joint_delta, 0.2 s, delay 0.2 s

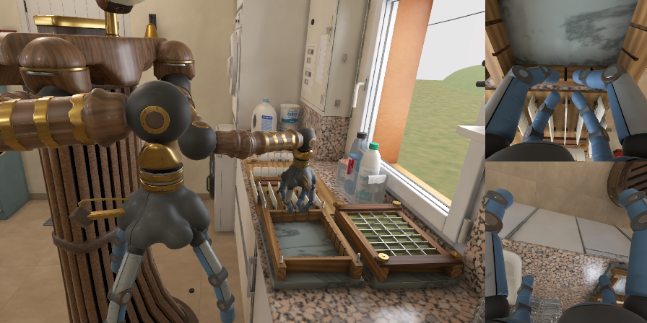R joints 74 95 -82 106 97 -96 -57, 616 -469 323, 0 0 -100, 0 100 0, 195, tips 0 -110 179, 109 0 179, 0 109 179, -109 0 179. L joints -50 81 100 114 -82 -81 13, 598 309 101, -4 9 -100, -21 -97 -8, 37, tips 0 28 179, 28 0 179, 0 -28 178, -28 -1 178. Torso joints 432. Base. Camera 895 -788 697, -41 84 -35, 89 45 4

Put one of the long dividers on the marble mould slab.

R500500500500500500501500r500500500 L520495498517507495462491t500495500i496500500m500504500r504501500 B500500500
